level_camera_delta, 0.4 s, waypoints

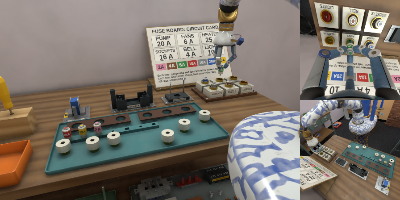R 313 252 876, -1 100 -1, -99 -1 15, 17, tips 0 -17 147, 16 8 146, -12 7 146. Base. Camera 371, -2 43 90, 100 4 0

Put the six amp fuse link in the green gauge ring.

R500504500501500500485t500507496i491492495m504498498 B500500500
